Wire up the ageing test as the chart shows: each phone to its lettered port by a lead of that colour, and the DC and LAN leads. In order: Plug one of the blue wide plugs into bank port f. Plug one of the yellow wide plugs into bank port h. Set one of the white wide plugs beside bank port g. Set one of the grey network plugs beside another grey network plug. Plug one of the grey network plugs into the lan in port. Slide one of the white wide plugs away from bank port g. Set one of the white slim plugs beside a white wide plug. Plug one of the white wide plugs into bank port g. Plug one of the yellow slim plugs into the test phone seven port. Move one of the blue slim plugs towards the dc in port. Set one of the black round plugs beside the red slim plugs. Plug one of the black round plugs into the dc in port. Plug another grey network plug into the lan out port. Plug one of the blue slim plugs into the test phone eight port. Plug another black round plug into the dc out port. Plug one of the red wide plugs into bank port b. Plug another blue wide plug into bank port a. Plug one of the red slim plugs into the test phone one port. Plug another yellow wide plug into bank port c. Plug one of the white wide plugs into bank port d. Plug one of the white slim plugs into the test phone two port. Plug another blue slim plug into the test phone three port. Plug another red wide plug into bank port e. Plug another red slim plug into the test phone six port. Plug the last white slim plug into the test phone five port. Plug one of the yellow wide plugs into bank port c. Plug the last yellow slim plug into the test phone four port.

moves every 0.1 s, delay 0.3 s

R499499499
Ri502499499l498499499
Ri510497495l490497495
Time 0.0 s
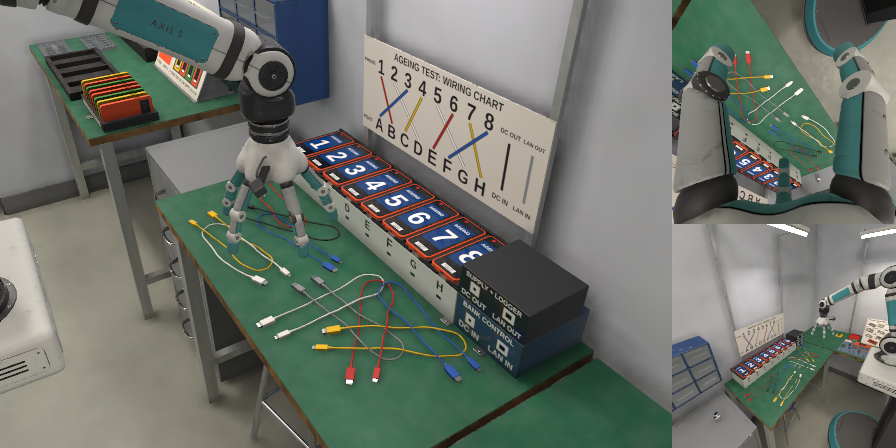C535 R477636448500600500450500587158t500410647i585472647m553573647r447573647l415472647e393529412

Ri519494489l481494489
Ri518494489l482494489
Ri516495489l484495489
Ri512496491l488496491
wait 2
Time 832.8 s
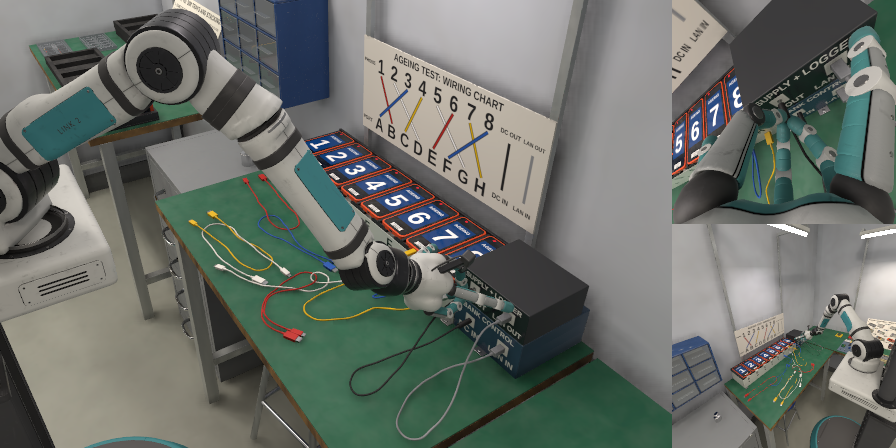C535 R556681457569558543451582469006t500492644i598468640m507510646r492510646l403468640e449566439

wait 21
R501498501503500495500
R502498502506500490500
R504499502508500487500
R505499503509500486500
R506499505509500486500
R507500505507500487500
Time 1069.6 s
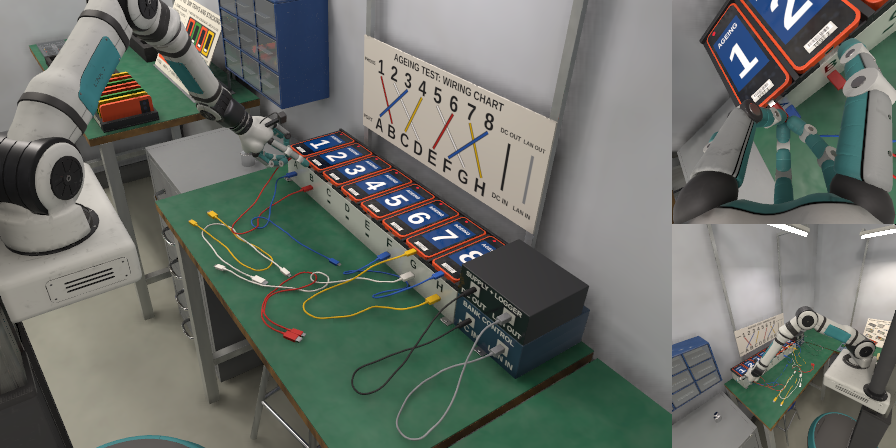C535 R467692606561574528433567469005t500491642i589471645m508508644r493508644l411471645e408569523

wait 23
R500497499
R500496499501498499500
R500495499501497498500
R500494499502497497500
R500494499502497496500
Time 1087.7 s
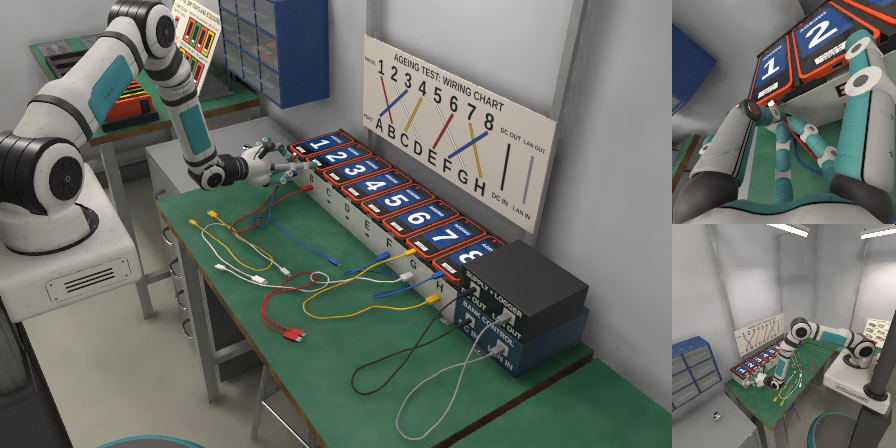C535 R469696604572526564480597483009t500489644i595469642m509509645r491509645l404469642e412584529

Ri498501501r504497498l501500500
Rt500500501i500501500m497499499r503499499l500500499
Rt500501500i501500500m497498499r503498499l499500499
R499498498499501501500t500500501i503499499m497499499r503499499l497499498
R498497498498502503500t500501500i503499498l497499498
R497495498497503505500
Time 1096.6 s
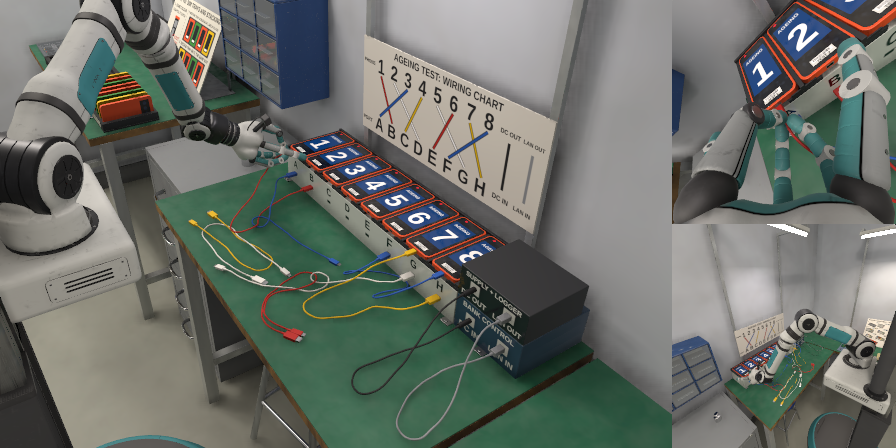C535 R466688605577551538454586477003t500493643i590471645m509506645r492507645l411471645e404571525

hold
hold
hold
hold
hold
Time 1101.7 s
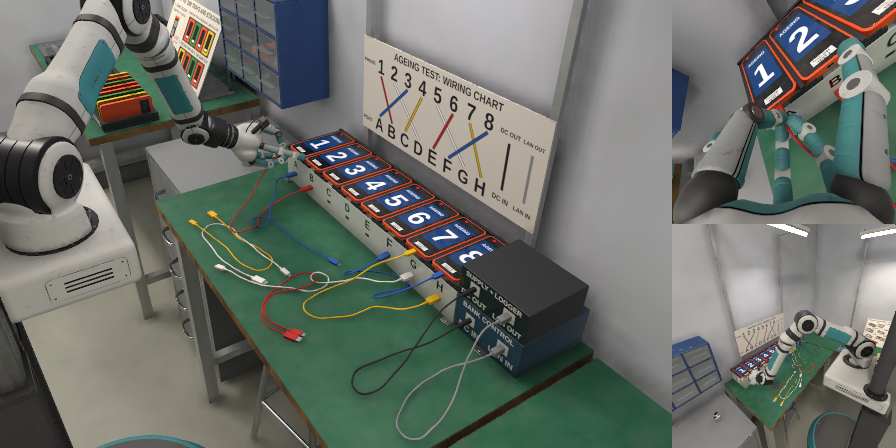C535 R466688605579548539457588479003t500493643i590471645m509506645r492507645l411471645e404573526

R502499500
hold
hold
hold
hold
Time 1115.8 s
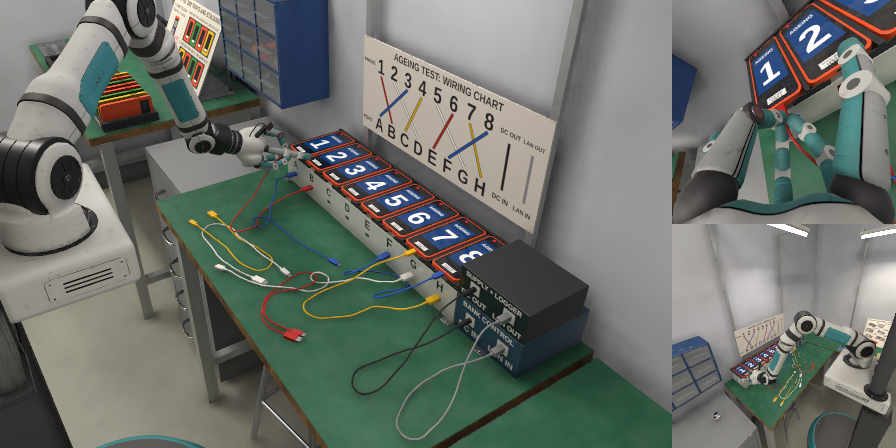C535 R467689606576544547462590476002t500493643i590471645m509506645r492507645l411471645e406574526

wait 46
R504498501501500499500
R502499500t500498501m496500499r503499499
R500499499501500499500t500500501m495499498r504498498l499500500
R498499498501500499500t500498501m496500499r504499499
R498499498501500499500t500501499i500500499m495499498r505498498
Rt500493503i519494488m500507502r500506502l482494489
R498498498500500500500t500493503i519494488m500508502r499507502
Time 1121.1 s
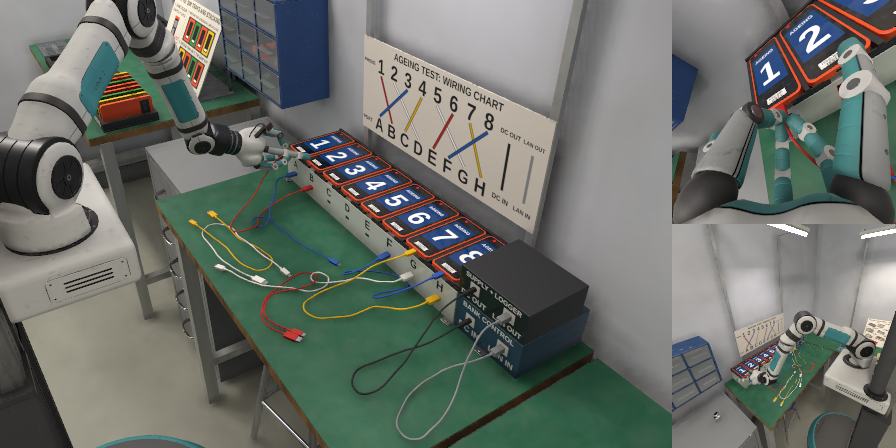C535 R467689606577544547463590477003t500492643i590471645m509506645r492507645l411471645e406574526

Rm500508502r500507502l484495489
Rt500495501i508497493m501507500r498507500l490497492
R499498498499500501500t500498501i506498494m501502500r499501500
R496493496497500505500t500495500m503502499r497502499
R494487495495500509500t500498500m501499500r499500500
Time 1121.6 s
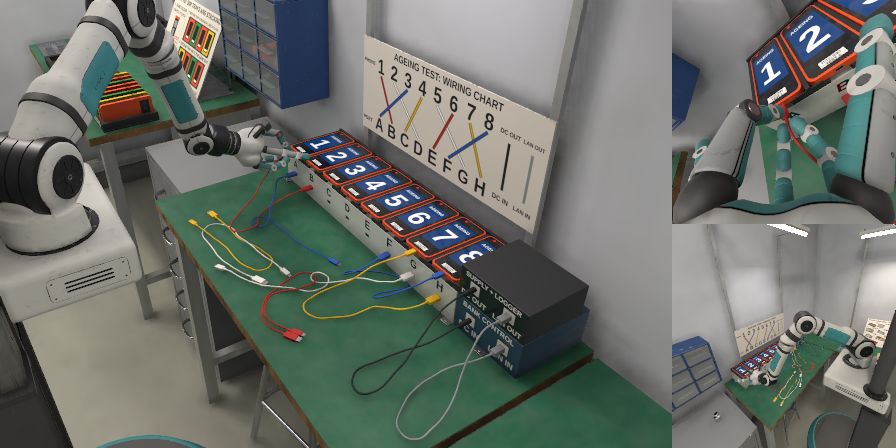C535 R467689606577543547463590478015t500486646i606465635m509513647r491513647l393465635e406574526

R493481492495503516500t500495500m503502500r498502500
R491479489497507522500r498502500
R491482488503512525500
R492488488509517525500
R494493487512522524500r499501500
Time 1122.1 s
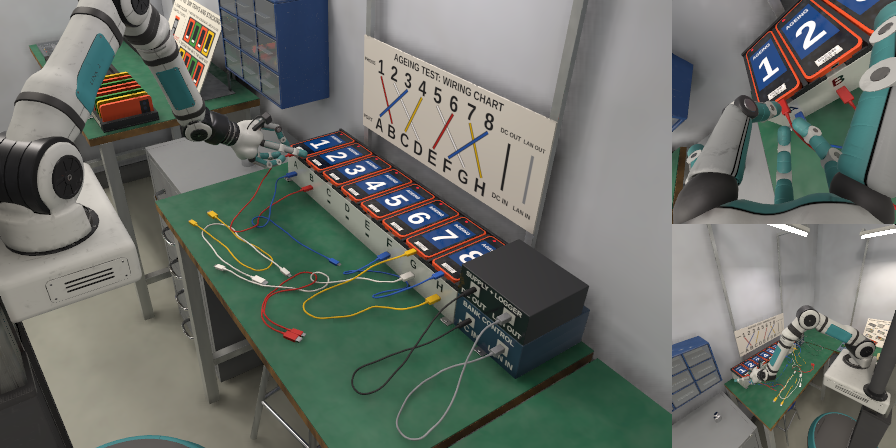C535 R464685604571556543451583473023t500481647i612463629m511516647r489516647l388463630e405566521

R495496486512524522500
R493497486512524521500
R492497486512525520500
R492499486512527520500
R492500486511527519500t500499500
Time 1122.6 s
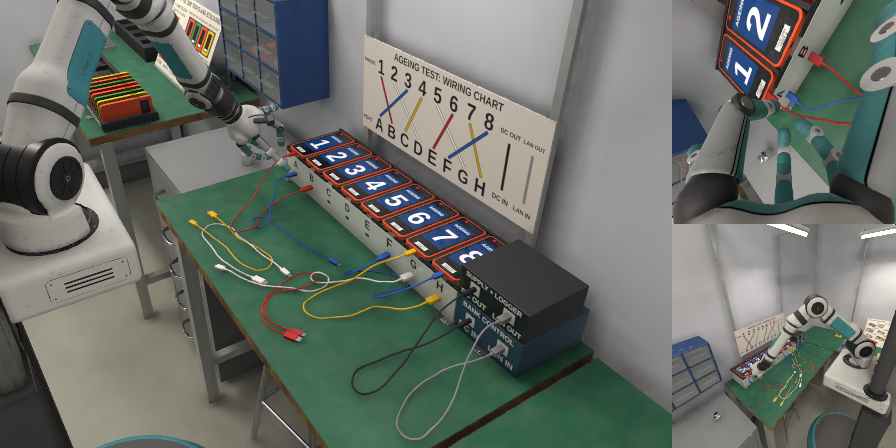C535 R460680598553577534416555507028t500478647i612463629m513518647r487518647l388463630e406555512

R490501486510527518500
R490501486509528517500
R489501486508528517500
R488502486508528517500
R488502488507529517500
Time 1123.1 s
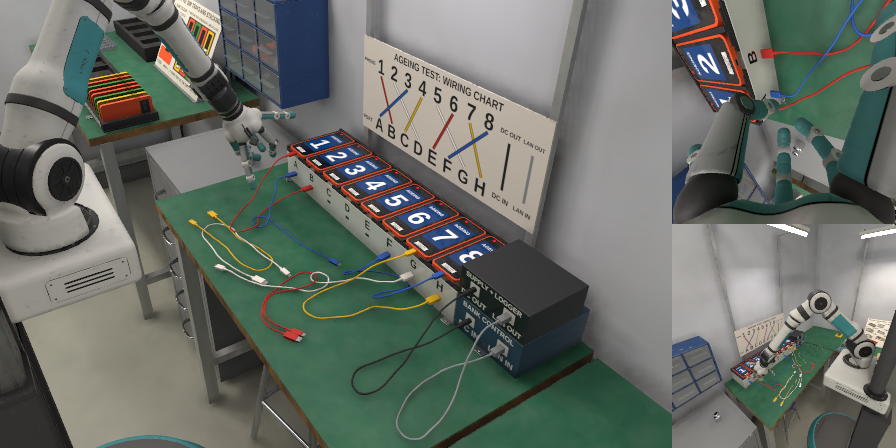C535 R455681591539587529420517557029t500477647i612463629m513518647r487518647l388463630e407550507

R488503489507529516500m501501500r500501500
R487504489506529516500
R486504488506529516500
R486504489505530516500
R487504490505530517500
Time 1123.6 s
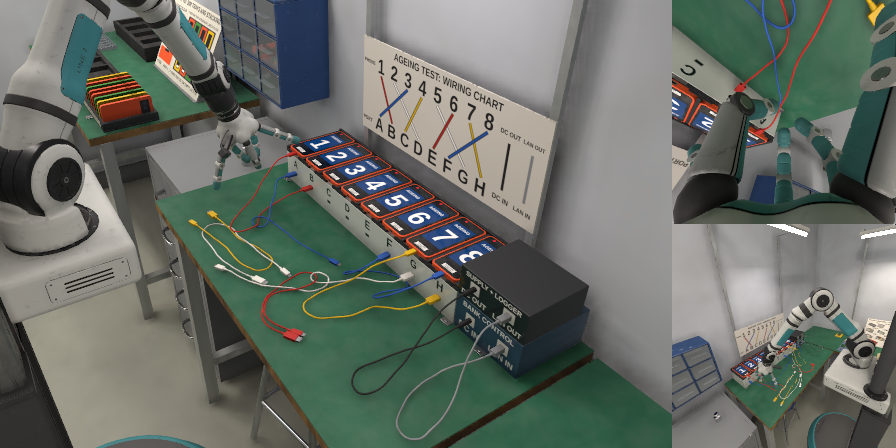C535 R449682585526593525461486591029t500477647i612463629m513518647r487518647l388463630e407548505

R487504491505530517500
R487505492505530516500r499500500
R486505492504530516500
R487506492503530516500
R488506493503530516500
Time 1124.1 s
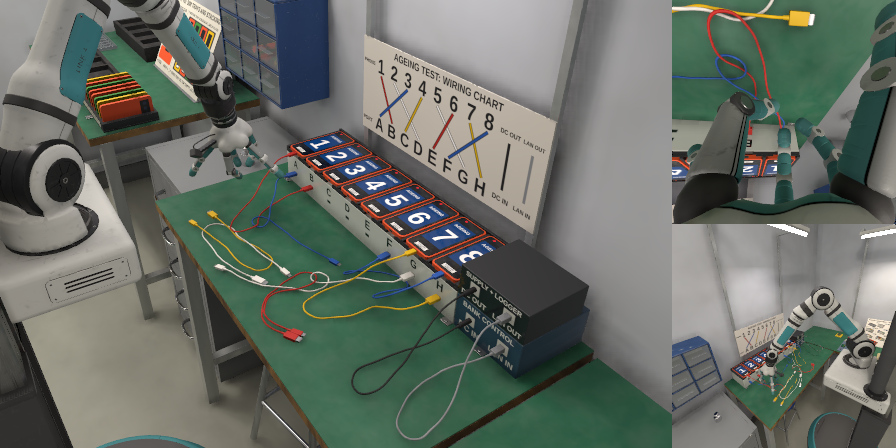C535 R441685580510596524522474594030t500477647i612463629m514519647r487519647l388463630e408547503

R488506494502530516500
R488506494501530517500
R489507494501530517500
R490507495500530518500
R491507495500530518500t500499500m500501500
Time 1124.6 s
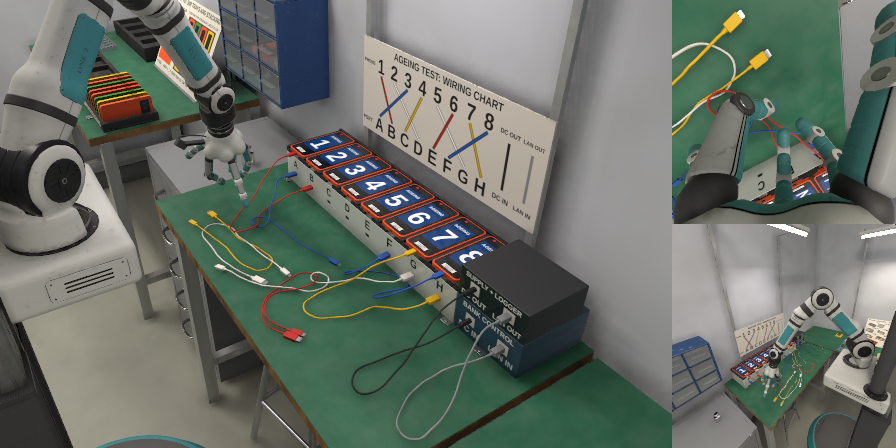C535 R434689577497596528576484563031t500477647i612463629m514519647r486519647l388463630e410547503

R492508495499529519500
R493508495499529519500
R494509495498529520500
R494510494498528521500
R495510494497527522500
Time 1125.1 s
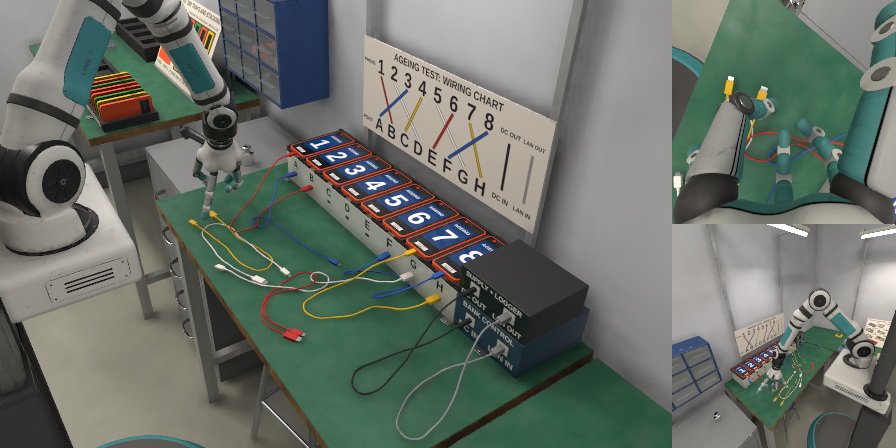C535 R428693574482593534598515512031t500476647i612463629m514519647r486519647l388463630e414550504

R496511494497527522500r500501500
R497512494497526522500
R497512494497524521500
R498509495498518516500
R498505496499511510500
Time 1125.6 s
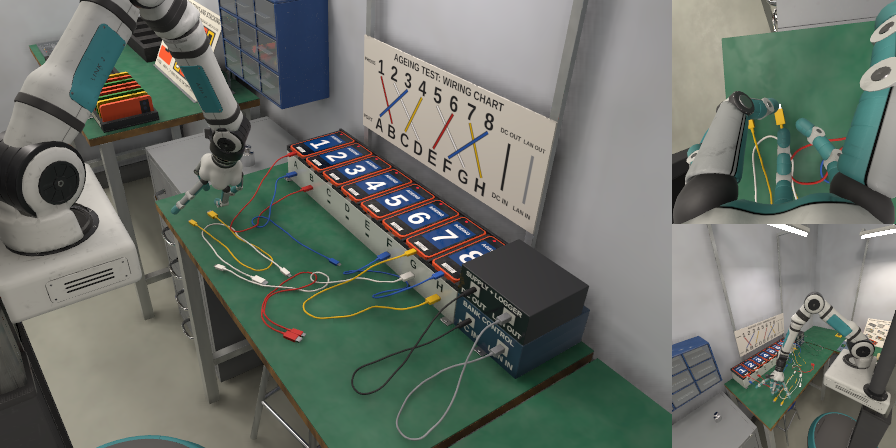C535 R425699572467584542578550461032t500476647i612463629m514520647r486519647l388463630e421555506

R499502497500505505500
hold
R500499498500500500500
hold
hold
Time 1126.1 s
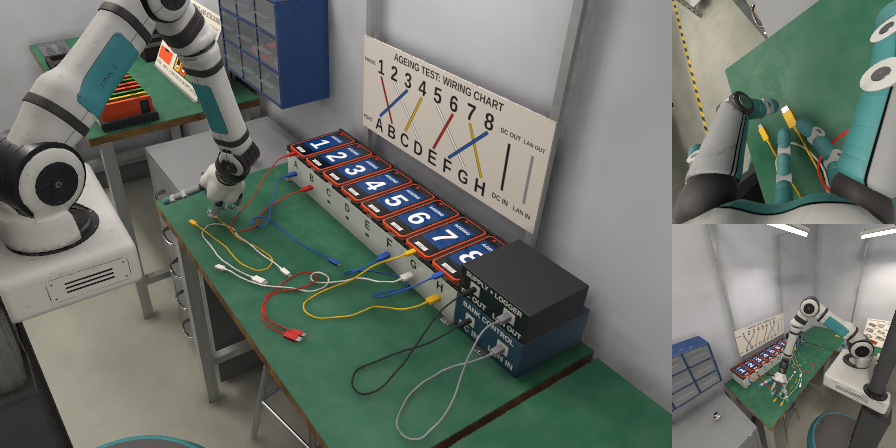C535 R424703571460577550549564441032t500476647i612463629m514520647r486520647l388463630e427561508

R499499499
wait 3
R500499498
R501499497 B500501500
R501499497 B500503500
R501499497 B500504500
R501499496 B500504500
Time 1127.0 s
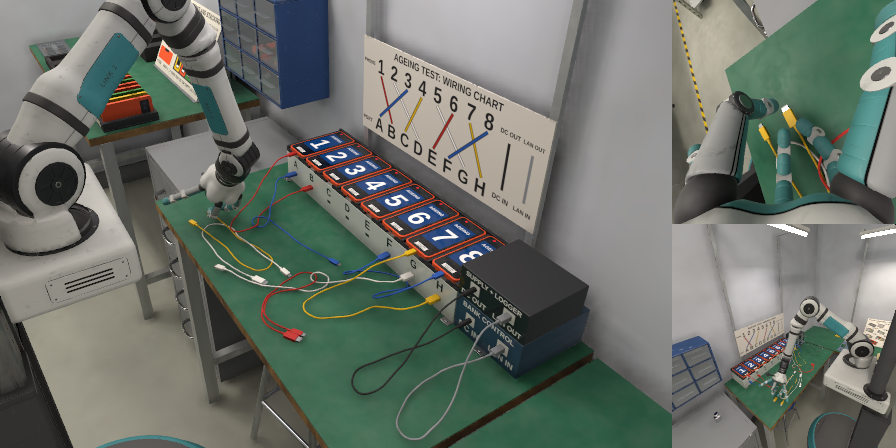C535 R424703571460577550548564440032t500476647i612463629m514520647r486520647l388463630e427561508

R502499495 B500504500
R503499494 B500505500
R503499493 B500506500
R503499493 B500506500
R504499493 B500507500
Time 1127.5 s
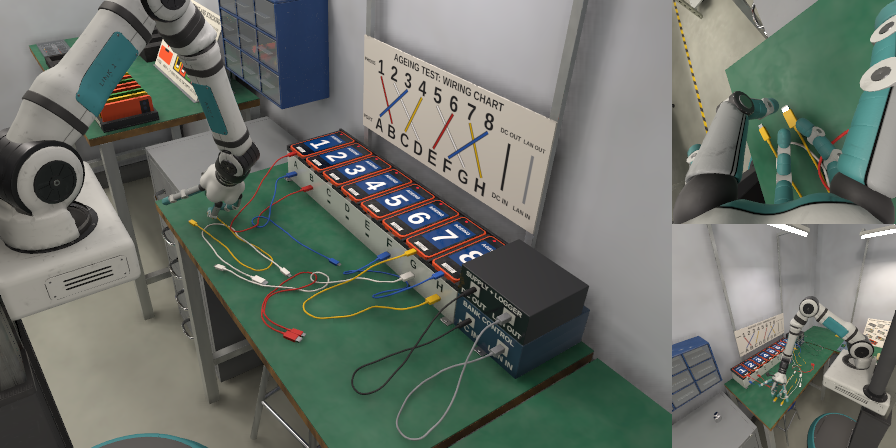C535 R424703571460577550548564440032t500476647i612463629m514520647r486520647l388463630e426561508

R504499493 B500508500
R504499492 B500509500
R504499491 B500509500
R505499490 B500510500
R505499490 B500511500
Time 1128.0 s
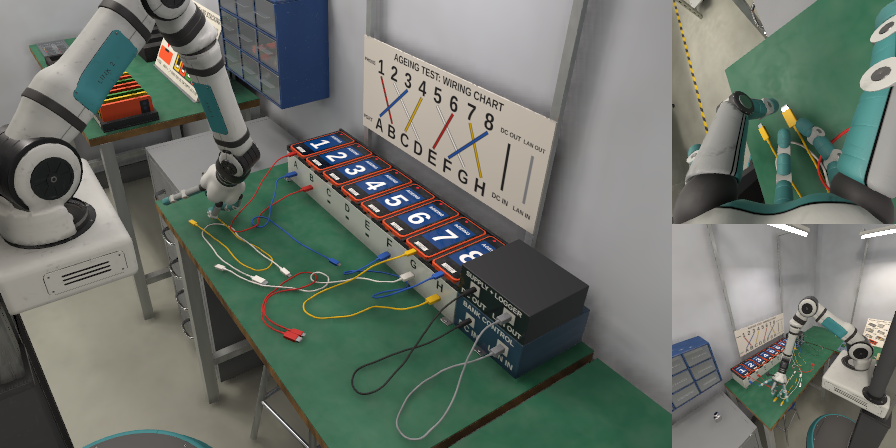C535 R424703571460577550548564440032t500476647i612463629m514520647r486520647l388463630e426560510

R505499490 B500511500
R506499489 B500511500
R507499488 B499512500
R507499488 B499513500
R506499488 B500513500
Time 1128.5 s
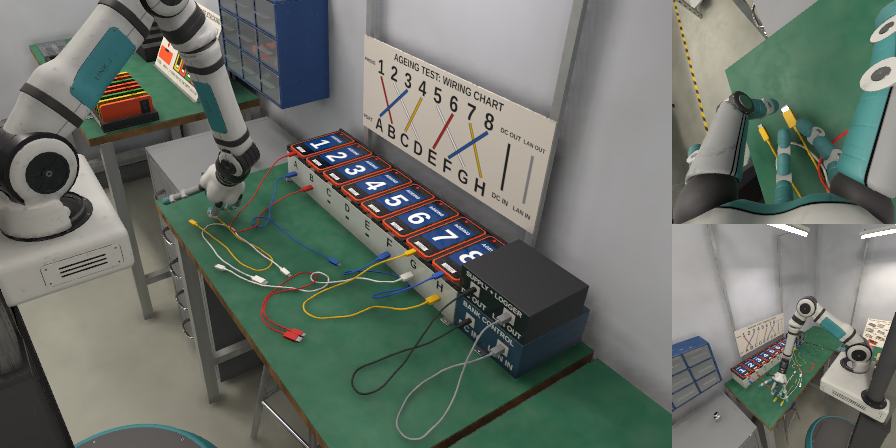C535 R424703571460577550548564440032t500476647i612463629m514520647r486520647l388463630e426560512

R506499488 B500514500
R508499487 B500514500
R507499487 B500515500
R507499486 B500515500
R508499486 B500515500
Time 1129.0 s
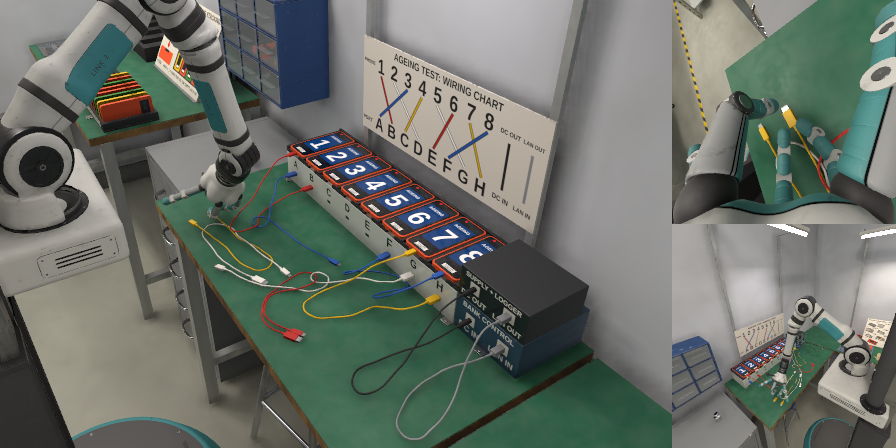C535 R424703571460576550548564440032t500476647i612463629m514520647r486520647l388463630e425559515

R508499486 B500516500
R508499485 B500516500
R508499485 B500516500
R509499485 B500517500
R509499485 B500517500
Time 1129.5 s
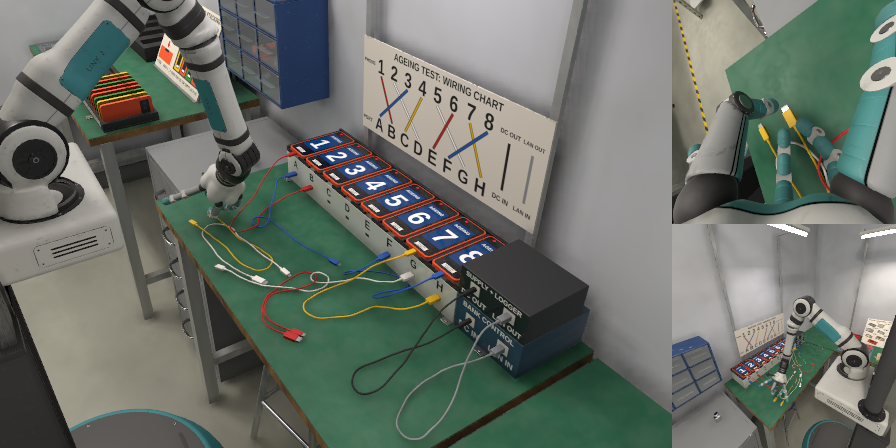C535 R424703571460576550548564441032t500476647i612463629m514520647r486520647l388463630e424559518

R508499485 B500517500
R509499484 B499517500
R509499484 B499518500
R508499484 B500518500
R508499484 B500518500
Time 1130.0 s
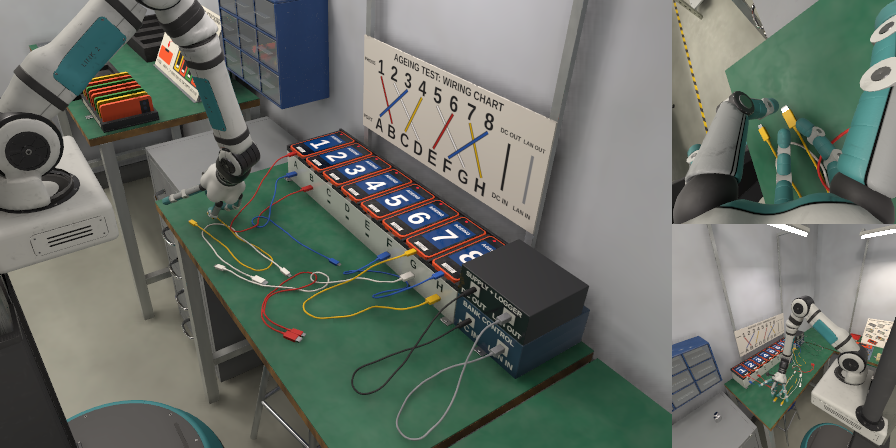C535 R424703571460576550548564440032t500476647i612463629m514520647r486520647l388463630e423559520

R509500485 B500517500
R509499484 B500517500
R509499484 B500518500
R509499484 B500518500
R509500485 B500518500
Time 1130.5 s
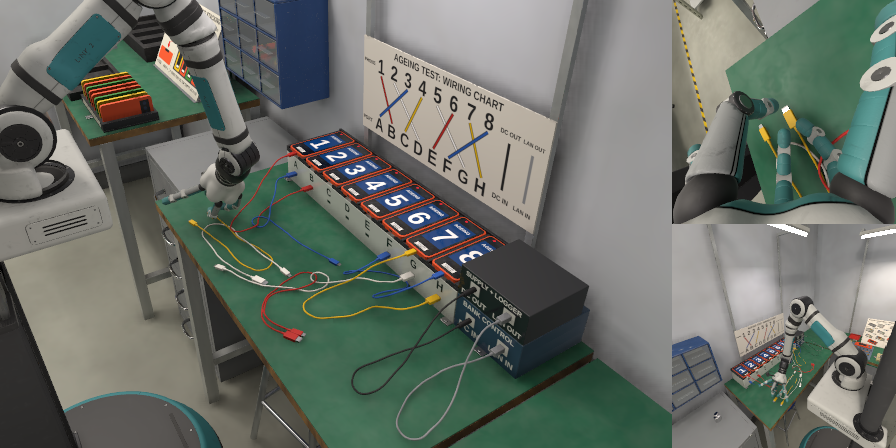C535 R424703571460576550548564441032t500476647i612463629m514520647r486520647l388463630e421559523

R509500485 B500517500
R508499484 B500517500
R508499484 B500517500
R508499485 B500517500
R508499486 B500517500
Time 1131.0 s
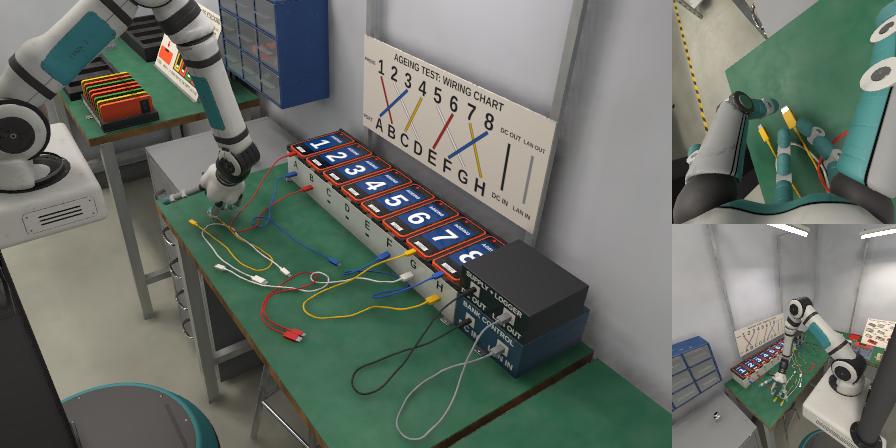C535 R424703571460577550548564440032t500476647i612463629m514520647r486520647l388463630e420559526

R509499486 B500517500
R509499486 B499516500
R508499486 B499516500
R507499486 B500515500
R507500487 B500515500
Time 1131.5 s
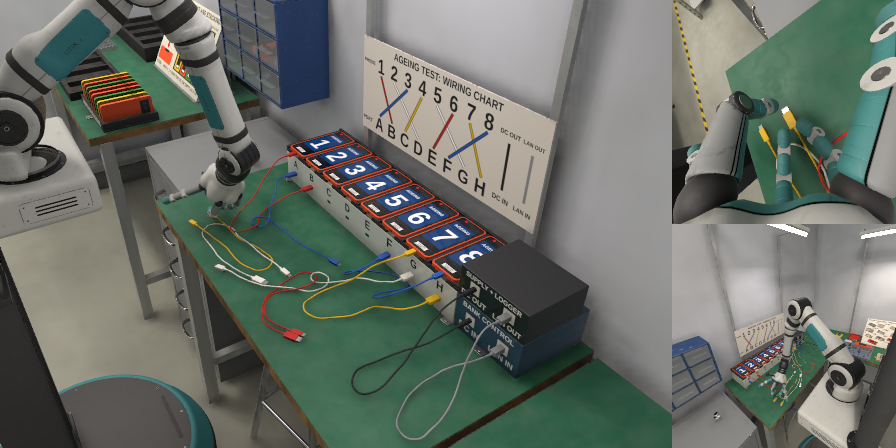C535 R424703571460576550548564440032t500476647i612463629m514520647r486520647l388463630e417559528

R507500487 B500515500
R507499487 B500514500
R507499488 B500514500
R507500488 B500513500
R506500488 B500513500
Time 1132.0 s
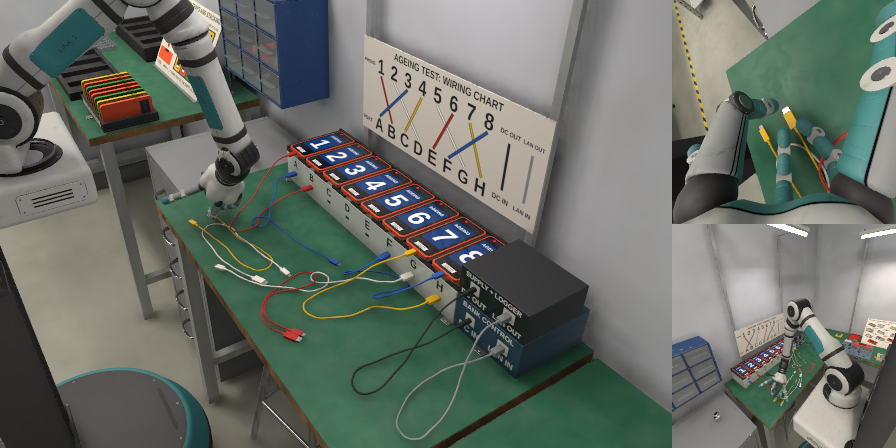C535 R423703571460576550548565441032t500476647i612463629m514520647r486520647l388463630e415560530

R505499489 B500512500
R505499490 B500512499
R505499490 B500511500
R505499490 B500511500
R505499491 B500510500
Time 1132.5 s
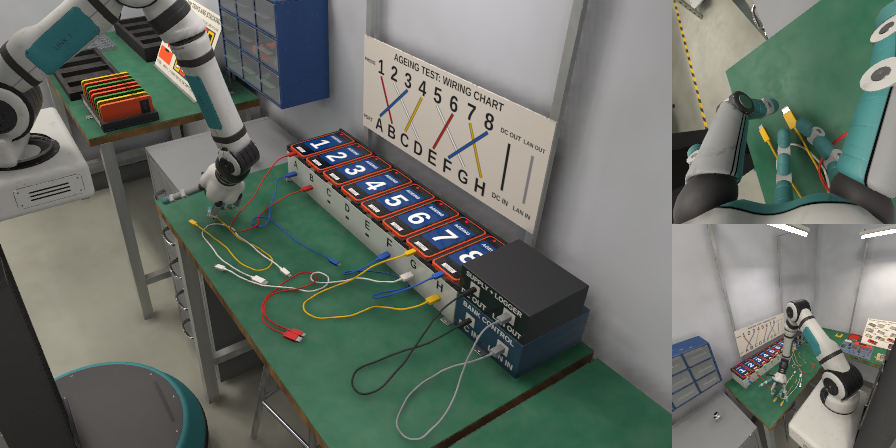C535 R423703571460576550548564440032t500476647i612463629m514520647r486520647l388463630e413560532

R504500492 B500509500
R503500492 B500508500
R504499493 B500508500
R504499493 B500508500
R503499494 B500507500
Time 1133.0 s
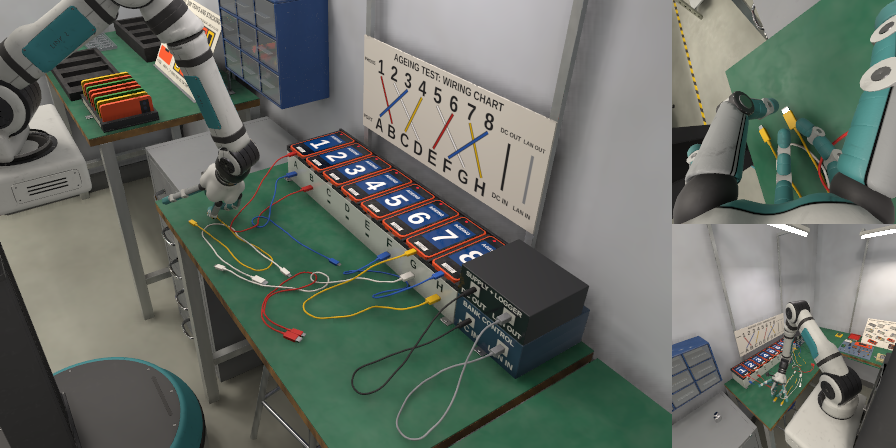C535 R423703571460577550548564440032t500476647i612463629m514520647r486520647l388463630e411561533

R502499495 B500506500
R502499495 B500505500
R502499495 B500504500
B500503500
R501500497 B500503500
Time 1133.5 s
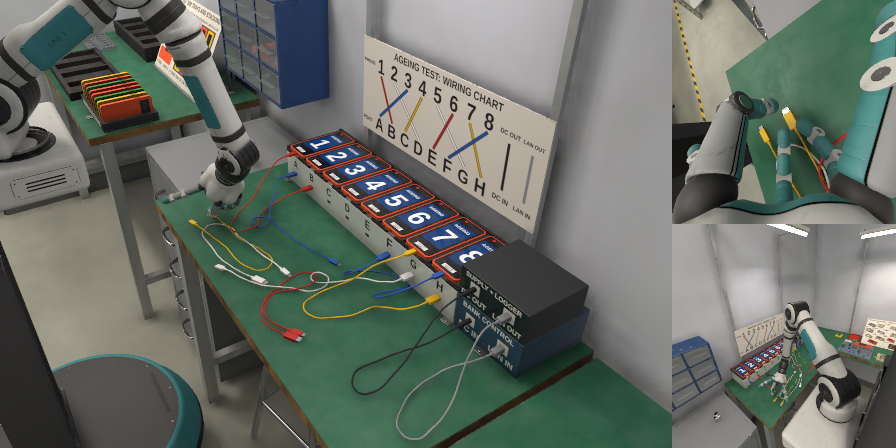C535 R423703571460577550548564440032t500476647i612463629m514520647r486520647l388463630e410561535

B500503500
R500499498
hold
hold
hold
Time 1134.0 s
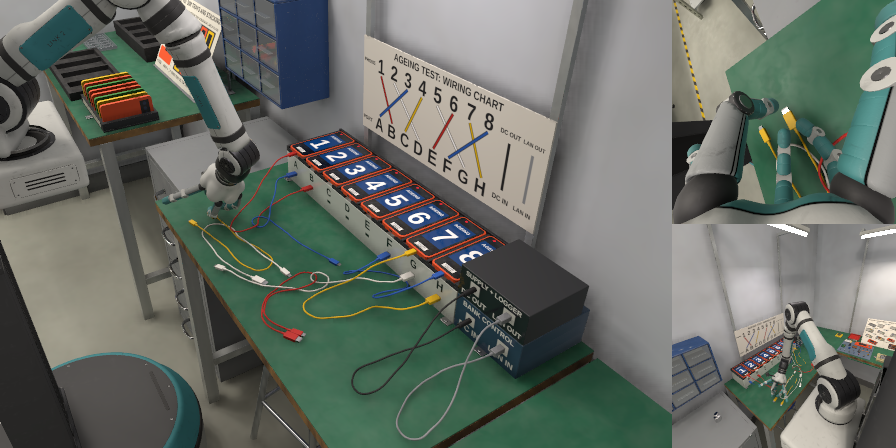C535 R423703572460577550548564440032t500476647i612463629m514520647r486520647l388463630e409562535

hold
R500505496500498500500
R500511493500497500500
R500513494500497500500
R500512498t500502500m499498500r501498500
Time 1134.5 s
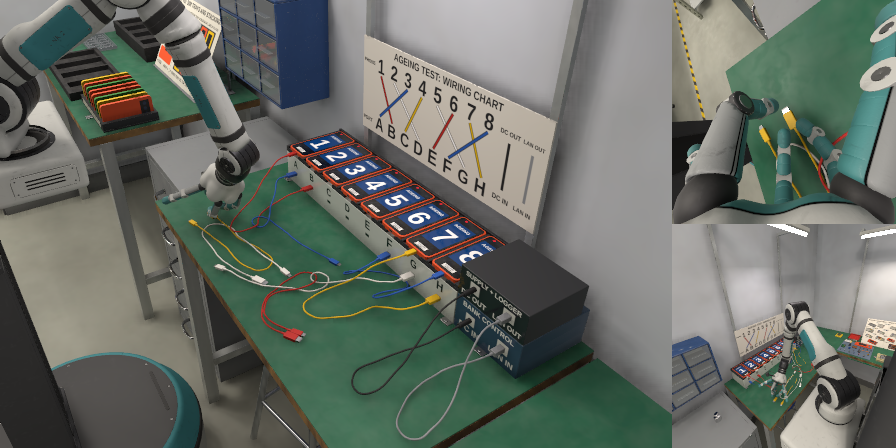C535 R423703571460577550548564441032t500476647i612463629m514520647r486520647l388463630e409562535

R499508499t500503499i500500501m498497499r502498499
R499503499t500501500m499498500r501499500
R500501499m500499500
R500501499t500503499i498501502m498497499r502498499l501500501
R500502499t500501500i500501500m499499500r501500500l500500499
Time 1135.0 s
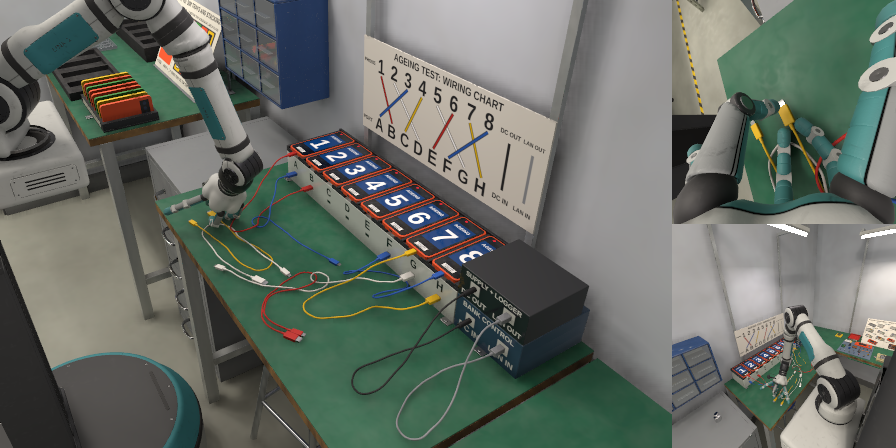C535 R424709569458576549550564442028t500478646i613463629m513518647r487518646l388463630e412567535

R500502499t500504500i501500499m497497500r503498500
R500502499t500504501m498497501r503498501
R500502499t500504500m497497500
R500502499t500505500m497498500r503498501
R500502499t500505500m497498500r504498501
